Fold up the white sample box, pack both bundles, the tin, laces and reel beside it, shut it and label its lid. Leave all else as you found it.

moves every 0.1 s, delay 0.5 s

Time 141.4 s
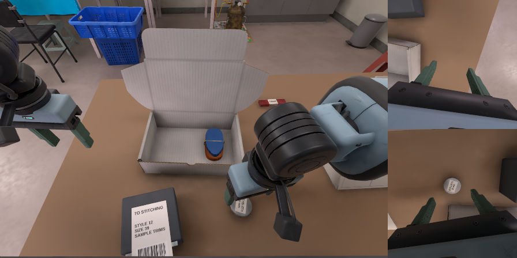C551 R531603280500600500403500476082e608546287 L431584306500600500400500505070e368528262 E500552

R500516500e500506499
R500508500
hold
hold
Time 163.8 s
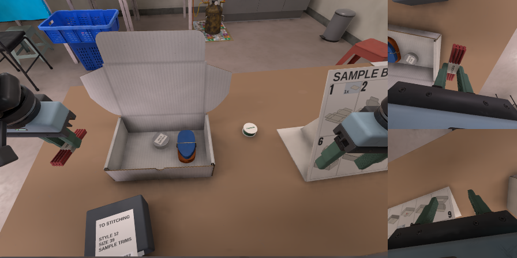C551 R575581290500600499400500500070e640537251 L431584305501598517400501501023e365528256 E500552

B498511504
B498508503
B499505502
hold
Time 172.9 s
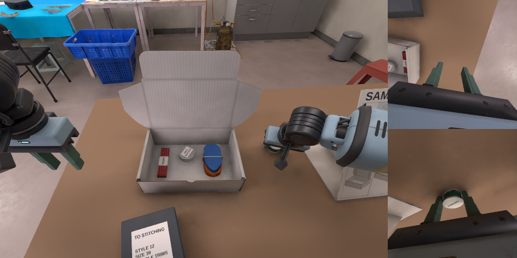C547 R570620341511591541404500527044e623555272 L430586302500600500400500500044e367530259 E500547

R484481452500495500500e511492487
R464495460500494499500
R445501477499494499500
R434504490499494500500e459502542
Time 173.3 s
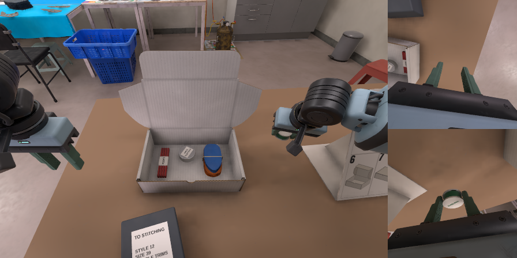C547 R570597337510591541403500525044e627545270 L430586302500600500400500500044e367530259 E500547

R432503496500494501500e451501542
R433502497500495500500e447502539
R433502496500495500500e444502534
R433502496500494501500e442502528
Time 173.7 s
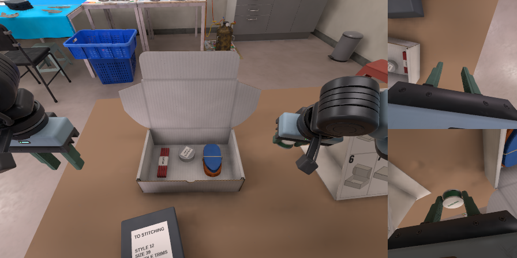C547 R556593322508591542401500517044e624544273 L430586302500600500400500500044e367530259 E500547

R433503496500494500500e441503523
R433503497500494500500e439502518
R438502497500495501500e443501512
R462501498500497501500
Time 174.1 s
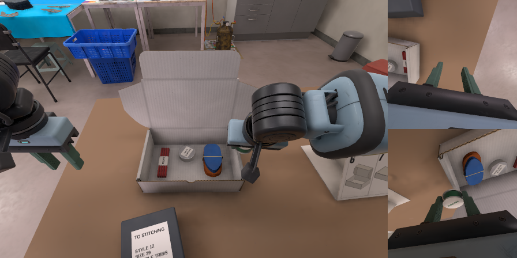C547 R527594321504591542400500509044e601544290 L430586302500600500400500500044e367530259 E500547

hold
R500499500
R501500500
R500502500499500500500
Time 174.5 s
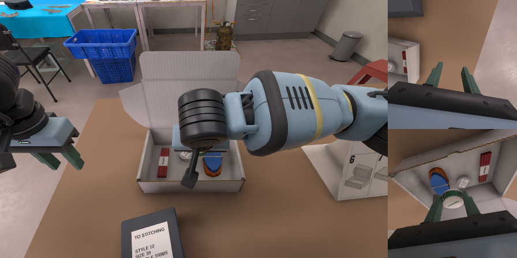C547 R499595319501591542400501501044e575545298 L430586302500600500400500500044e367530259 E500547

R501515500493500500500
R502529500488500500500
R503536501491500500500
R502536501495499500500
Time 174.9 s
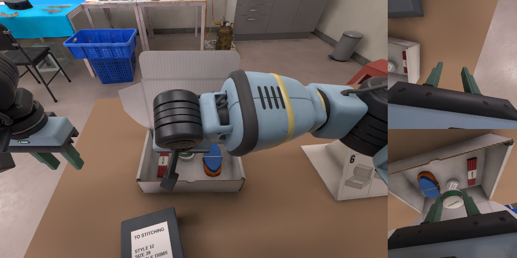C547 R495594319500591542400500500044e572545299 L430586302500600500400500500044e367530259 E500547

R501534500e499515498
R500531500
R500524500
R500517500
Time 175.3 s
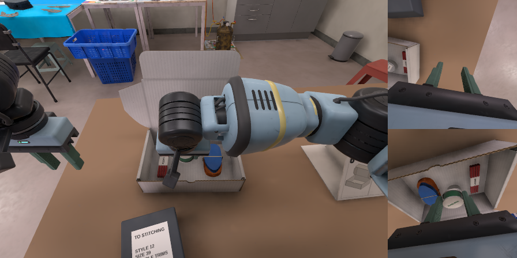C547 R496607319500595530400500500044e573551298 L430586302500600500400500500044e367530259 E500547

R500508500
hold
R500501500
hold
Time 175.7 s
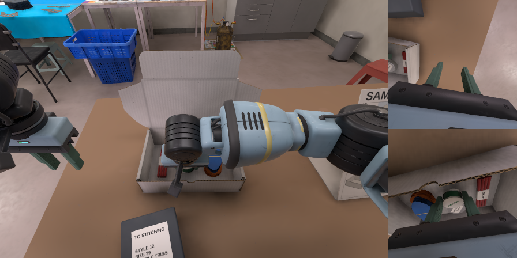C547 R496619319500596529400500499044e573558297 L430586302500600500400500500044e367530259 E500547

R500501500500500500516
hold
hold
hold
R500496500
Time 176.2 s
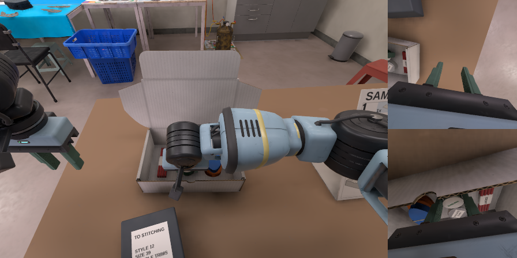C547 R496620319500596529400500499044e573559297 L430586302500600500400500500044e367530259 E500547

R500480500
R500461500
R501447500499499500500e503470504
R505440499499496500500e507465503
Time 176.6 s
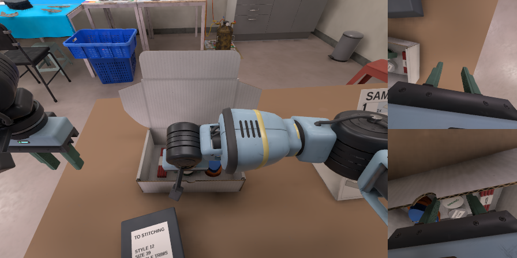C547 R496620319500596529400500499060e573559297 L430586302500600500400500500044e367530259 E500547

R514439499499488500500e520466499
R524443498498479499500
R532449499497471499500
R535454499496467498500
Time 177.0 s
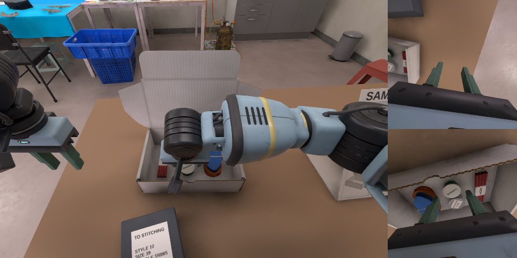C547 R496602319499596529400500498060e573551298 L430586302500600500400500500044e367530259 E500547

R532456501497465498500
R527456504499465499500
R519457510502465499500
R512458515505465499500
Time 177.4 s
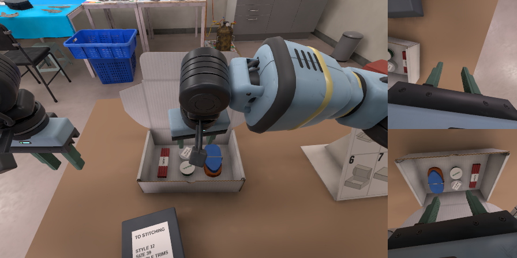C547 R505581319492596525405500470060e586539296 L430587302500600500400500500044e367530259 E500547

R505458518507466500500e501483497 Le500501500
R501459521508466500500
R498461527509468501500
R496467534508471502500 L500500500
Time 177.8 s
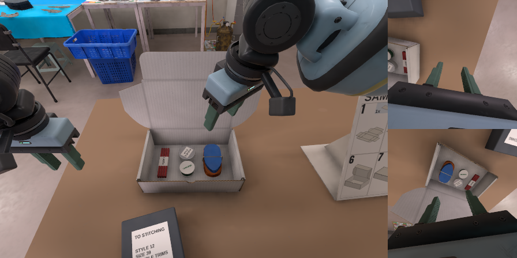C547 R517560321482597517437502422060e597533292 L430586302500600500400500500044e367530259 E500547

R494479539505479502500
R494489542503487501500
R494496543501492501500
R495500540500496502500
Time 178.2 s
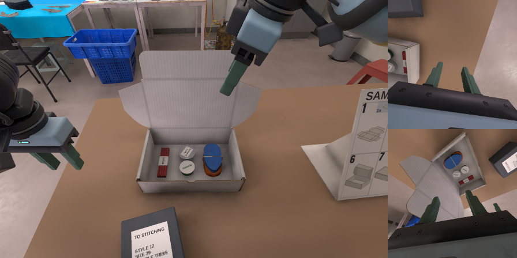C547 R518542332472594517481512403060e595526291 L430586302500600500400500500044e367530259 E500547

R497502525500499501500
hold
hold
hold
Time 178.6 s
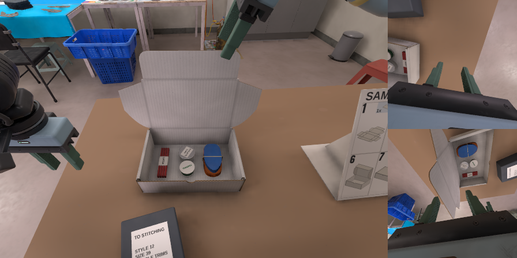C547 R516537347467593514499514401060e584523294 L430586302500600500400500500044e367530259 E500547

R500501501500500500500
hold
R499505499499500500470
R497513498498500500500e503504500
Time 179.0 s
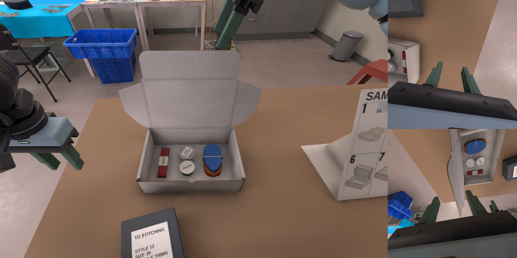C547 R515537354466593513500514401060e579522295 L430586302500600500400500500044e367530259 E500547

R497519498498500500500
R498521498498500500500
R499521499498500500500
R500521498498500500500
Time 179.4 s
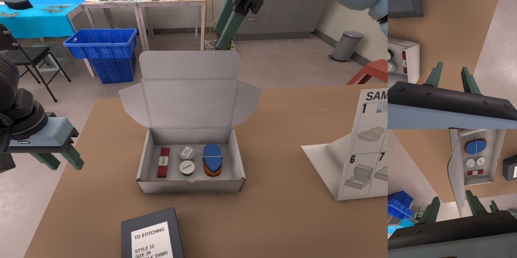C547 R515538354466593512500513401053e579523295 L430586302500600500400500500044e367530259 E500547

R500516498498500500500
R500508499
hold
hold
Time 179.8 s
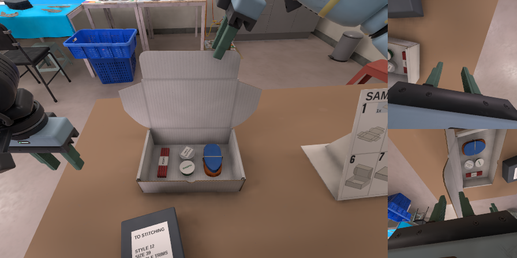C547 R514547353466593510500510401030e581527296 L430586302500600500400500500044e367530259 E500547

hold
R500499500500500500470
hold
hold
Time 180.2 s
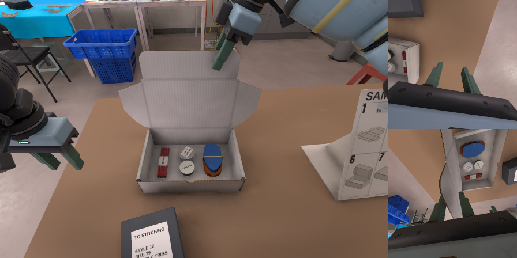C547 R514551352466594508500509400030e581530296 L430586302500600500400500500044e367530259 E500547

hold
hold
hold
R500501501
R500503501
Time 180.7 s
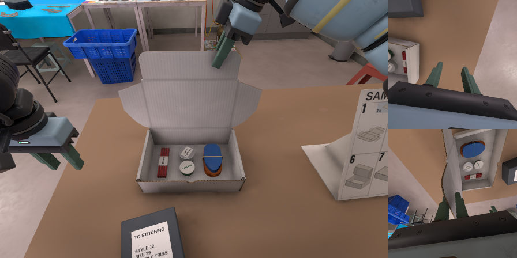C547 R514551352466594508501508400003e581530296 L430586302500600500400500500044e367530259 E500547

R500504496505501500500
R500505488512501500500
R501505482517501500500
R501506482519500500500
R500507485519500500500
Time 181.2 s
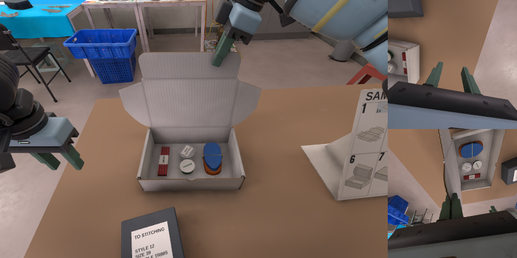C547 R514551352466594508501509400002e581530296 L430586302500600500400500500044e367530259 E500547

R500508487518500500500e525505490
R500508488518500500500
R500509490518500500500
R500509492518500500500
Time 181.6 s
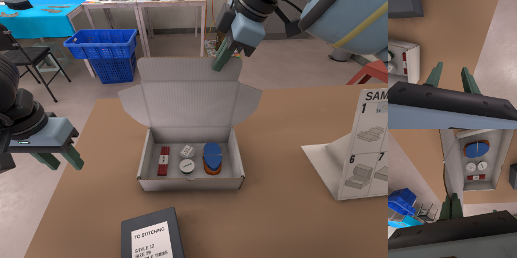C547 R514551346466590528500530405002e593533293 L430586302500600500400500500044e367530259 E500547

R501509493518500500500
R501509494518500500500
R500510495518500500500
R500510496518500500500
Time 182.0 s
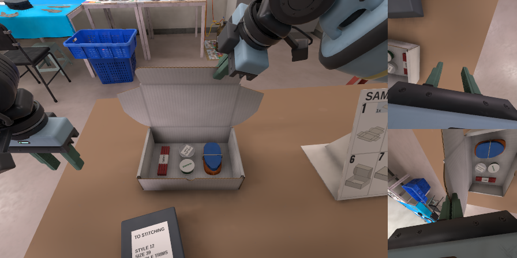C547 R514553340466577554500558418002e602535289 L430586302500600500400500500044e367530259 E500547

R500510496517500500500
R500510496517500500500
R500511497517500500500
R500511498517499500500
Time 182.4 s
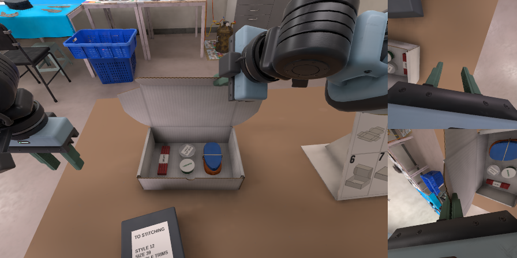C547 R514555337466561572500576435002e607539287 L430586302500600500400500500044e367530259 E500547

R500511498516499500500e505518495
R500511499516499500500
R500511499516500500500
R501511499516500500500
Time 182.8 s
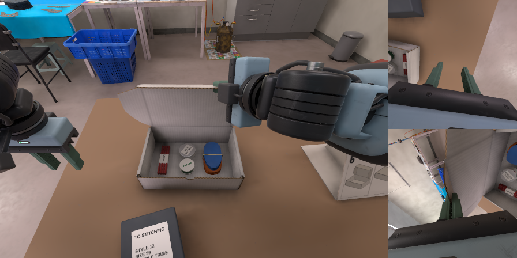C547 R514557335466538586500591459002e609547285 L430586302500600500400500500044e367530259 E500547

R501511500516500500500
R501511501516500500500
R501511501516500500500e500518494
R501511501516500500500e499516495
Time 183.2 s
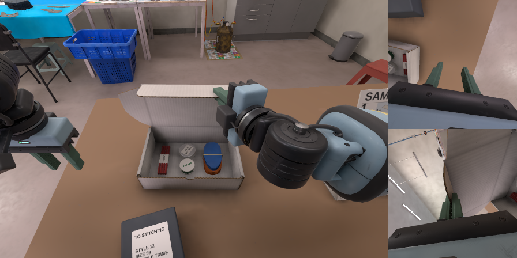C547 R514560335466513593500599486002e610556284 L430586302500600500400500500044e367530259 E500547

R501510501516500500500
R501509501512500500500
R501507500505500500500
hold
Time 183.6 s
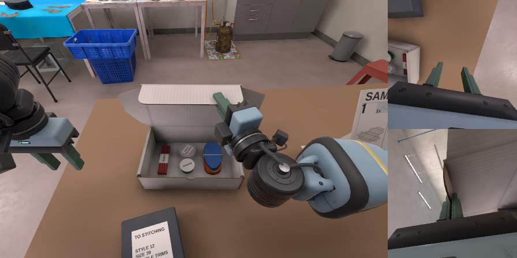C547 R514563335466487593500599513002e610565281 L430586302500600500400500500044e367530259 E500547

hold
R501504500
R501501502492500500533 L500500500500500500460
R501495504481500500500 L500500500500500500460
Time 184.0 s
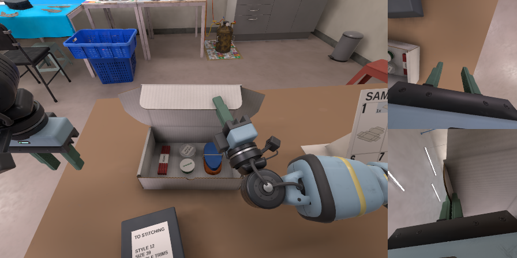C547 R514565335465470589500595532002e609570279 L430586302500600500400500500044e367530259 E500547

R501489504474500501500 L500500500500500500462
R500487503473500500500
R499487502473500500500
R499487501473500500500
R499485499473500500500
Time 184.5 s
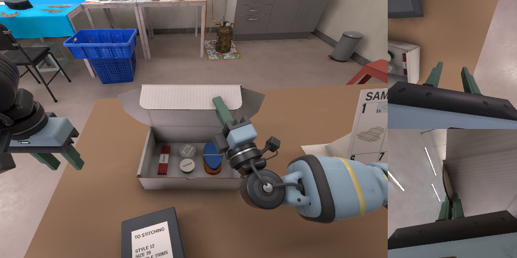C547 R514565335465477591500597524019e610568280 L430586302500600500400500500031e367530259 E500547

R500483497472500500500
R501479494472500501500e496461505
R504474489472501502500
R510473485471504503500 L501498504
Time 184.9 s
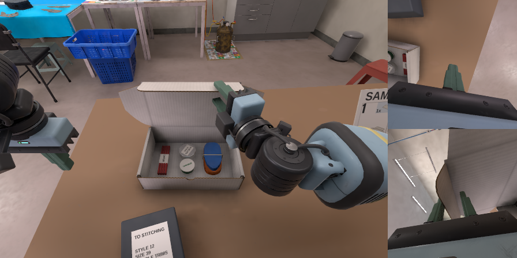C547 R514559337466514593500599485035e610555284 L430586302500600500400500500000e367530259 E500547

R524484486473512508500 L502492518
R538496491476520512500 L503486534
R546503495478524514500 L505481548e521488526
R546506496478526513500 L507478555e527485530
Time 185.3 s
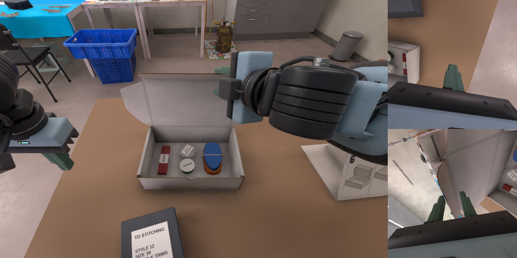C547 R515549335466553578498582443035e608539286 L430586302500600500400500500000e367530259 E500547

R544508499478526512500e519500485 L508480559500500498500
R541511503479526510500 L509486560500500496500
R538515509479527508500 L511493562501500495500
R535521515478528506500 L512500556501500494500
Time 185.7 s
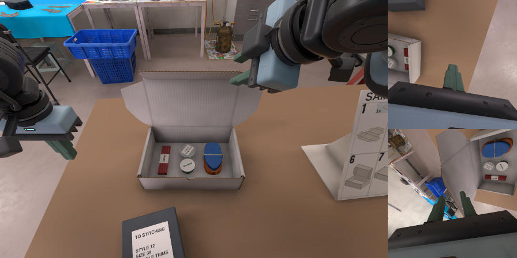C547 R527545330473572564474558423035e613535282 L431582312500600500400500500000e372527266 E500547

R531524519479529504500 L507502534
R526527522479529503500
R520529524480528503500
R513532526480528503500 L500500500
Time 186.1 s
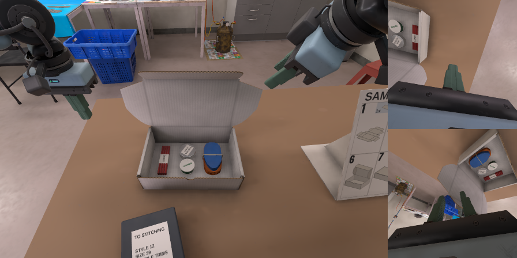C547 R545549331481586547436526428035e619536277 L435574338504600499400504500000e387524280 E500547

R503537530481530503500
R496537529483527502500
R495523517490516501500
R498507506
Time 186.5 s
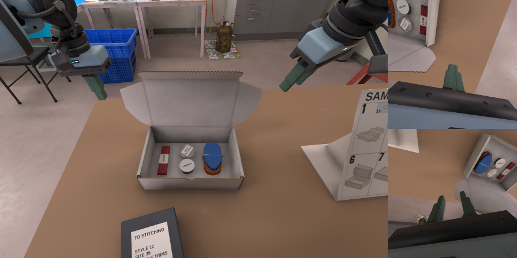C547 R559561341491598520407499463035e615539281 L437575350508600500400508500000e393525285 E500547

hold
hold
R493500500501500500465e499497501 L507500502
R487500500 L514500504
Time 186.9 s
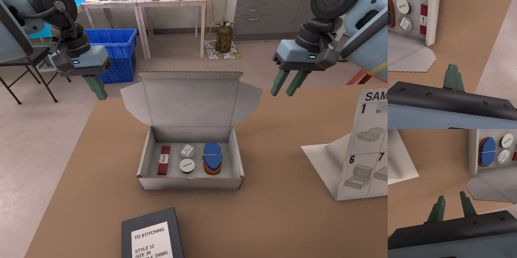C547 R559575351491600499400491499035e604542288 L437575350508600500400508500000e393525284 E500547

R485499500500501500500 L518499504500501499500
R485499500 L517499504
R486499499501501500500 L515500502500501500500
R488500497 L513500500
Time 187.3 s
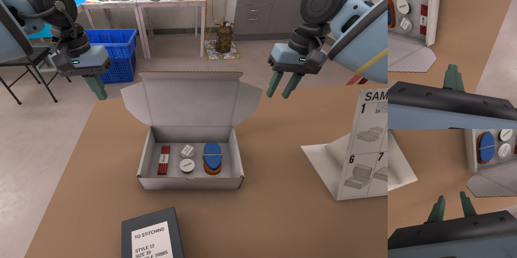C547 R559575351491600500400491500034e603542289 L438575350508600500400508500000e393525285 E500547

R491500495500500501500 L510500497500500499500
R493500494500500502500 L507500494500500498500
R492500491500500504500 L507500490500501496500
R490500487500499507500 L509500487500501493500e489499494
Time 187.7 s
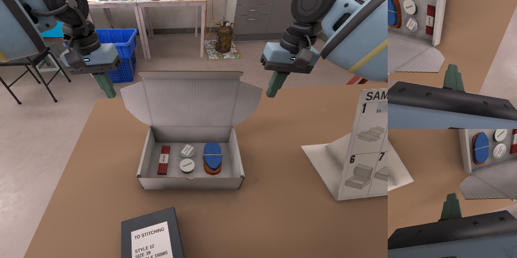C547 R552574351491600501400491501000e600541291 L446574351509600500400509501000e398525288 E500547

R489500484500499510500 L511500484499501490500e485501491
R487500483500499512500 L513500482499501488500e482508490
R484502484500499514500 L516502483500501485500e481513490
R483503486500499517500 L518503485500500483500e481513489
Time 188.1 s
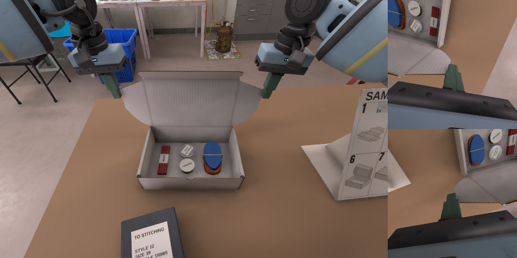C547 R550574349490600501400490502000e601542290 L448574350510600500400510501000e397525287 E500547

R481504488500499517500 L519504487499500483500
R480503490500500517500 L521503490499501483500
R478503493499500518500 L522503493499501482500
R480502496500500517500 L520502495500500483500
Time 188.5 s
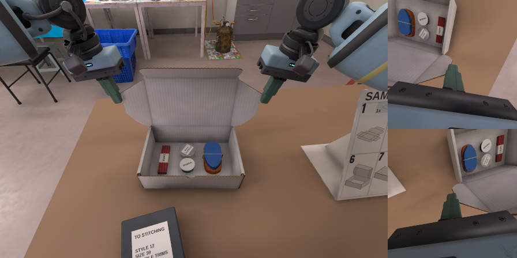C547 R546573342477597501403477502000e608547287 L451574343523597500403523501000e390528283 E500547

R487502498500500511500 L513502497500500489500
hold
hold
hold
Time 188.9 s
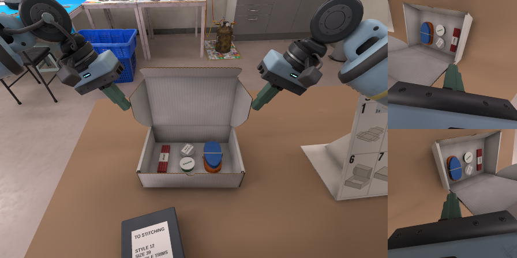C547 R538574337454589502411454501000e612554283 L460574338546589499411547502000e384534280 E500547

R512501504497504500500 L488500504497495500500
R524500507495507500500 L475500507495492500500
R529498509496505500500e511494493 L471499509496494500500
R525496511 L474497511
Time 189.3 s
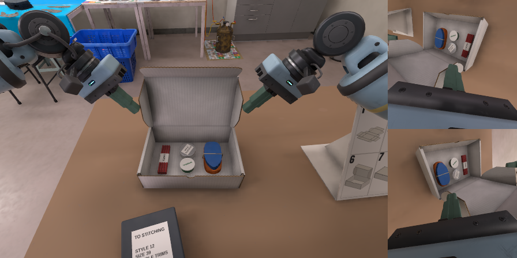C547 R534575336443582501418443501000e613557281 L464575337557582499418557502000e383537279 E500547

R517494516 L483494517
R506494520 L494493521e511494509
R494494521 L507495520
R485496517 L516496517
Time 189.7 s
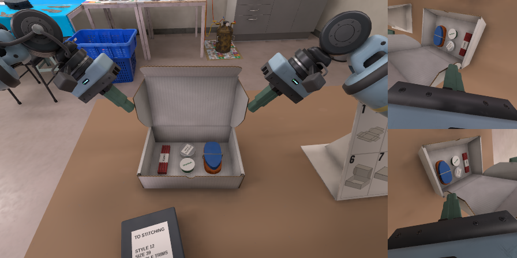C547 R542574339443582501419443509000e616556279 L456574339558582499418557492000e380537277 E500547

R480496509 L520496509
R481498502 L519497502
R483498498 L518498498
R483498497 L517499496
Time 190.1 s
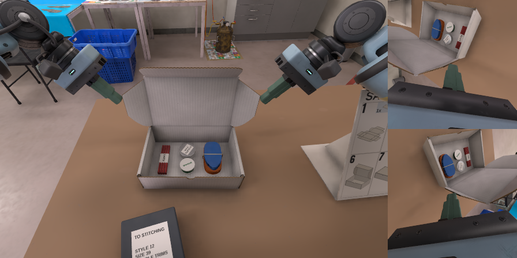C547 R545571346443582501419443510000e612553283 L452571347558582499419557492000e385535280 E500547

R484499498 L516499497
R485499499 L514500499
L509500499
R496500500
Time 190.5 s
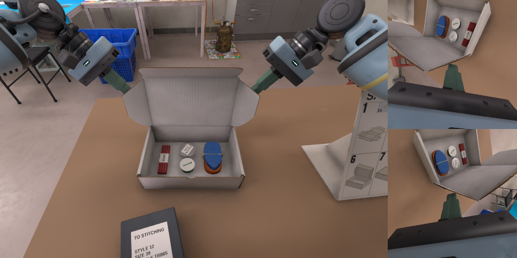C547 R538570349443582501418443510000e606552286 L459570349557582499418557492000e390534284 E500547

L502500500
hold
hold
R499500498 L501501498
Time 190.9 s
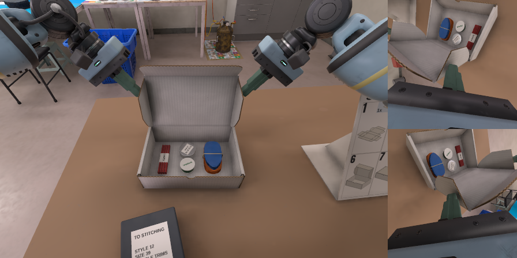C547 R532570348443582501418443510000e604552288 L465570348557582499418557492000e392534285 E500547

R499502491e508500495 L501502491
R499504483 L501504483
R499507478 L501507478
R499510476 L501510476
